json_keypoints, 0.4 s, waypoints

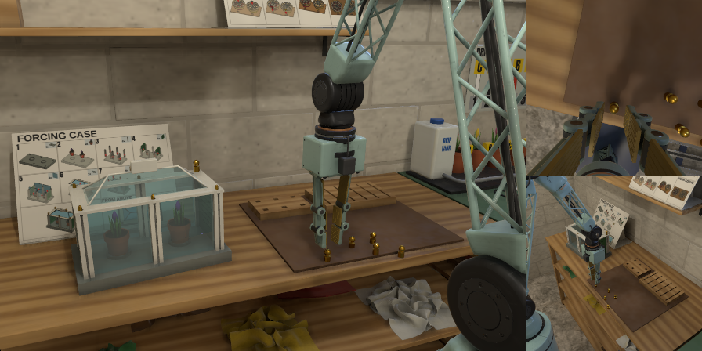R 416 -265 77, 0 0 -100, -56 -83 0, 32. Camera 74 658 550, 47 -83 -32, -87 -49 1
{"arm": {"points": [415.8, -265.8, 196.9, 430.3, -243.8, 76.9, 401.1, -286.9, 76.8]}}

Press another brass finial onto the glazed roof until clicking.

{"arm": {"points": [415.9, -264.7, 177.2, 431.2, -243.6, 57.2, 401.9, -286.6, 57.2]}}
